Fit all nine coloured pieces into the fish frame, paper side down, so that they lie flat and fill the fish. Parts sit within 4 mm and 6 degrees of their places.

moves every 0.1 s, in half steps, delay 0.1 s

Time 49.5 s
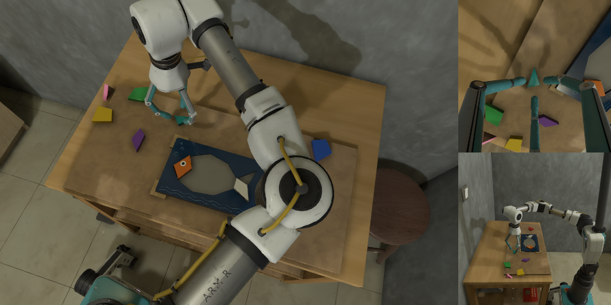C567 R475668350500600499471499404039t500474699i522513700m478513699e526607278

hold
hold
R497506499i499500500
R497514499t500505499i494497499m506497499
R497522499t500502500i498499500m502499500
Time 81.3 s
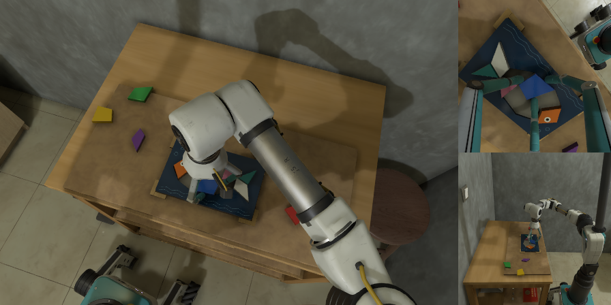C567 R494673304501600501400501500048t500469699i526515700m473515700e551614238

hold
hold
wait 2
Ri499500500
R494486502
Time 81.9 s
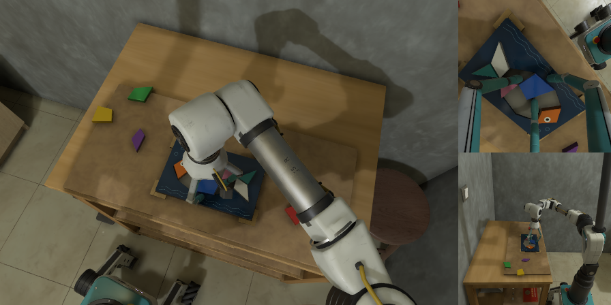C567 R494673304501600501400501500054t500467699i529516700m471517700e551614238

R489468505500496500500
R466454521500488500500i501500500
R432454545500474500500t500499500
R397464569499460498500i501501500
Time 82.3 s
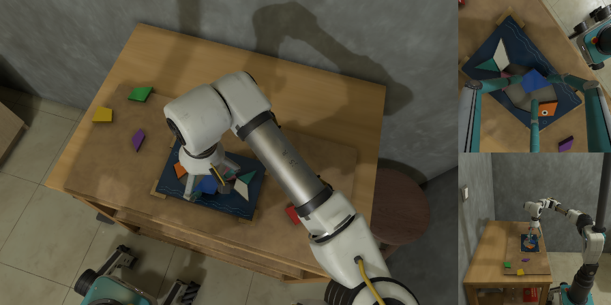C567 R492668306501600501400501496054t500467699i529516700m471517700e550612240

R370476587499448498500e429480642
R356484595500442500500e413484647
R351488600500440500500e402486641
R351492600501440502500e392492632
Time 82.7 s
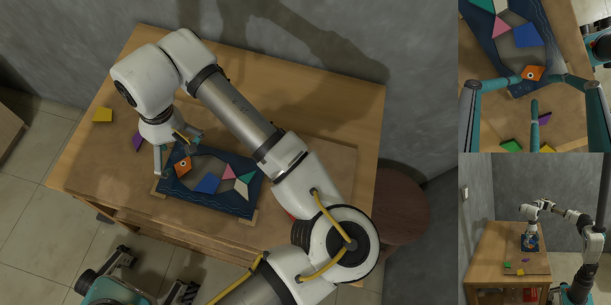C567 R471664320501600500406501467055t500466699i529517700m471517700e540608262

R351496600501442502500e386490619
R352498597501442502500e378496610
R354502596503442501500
R363506590503444501500
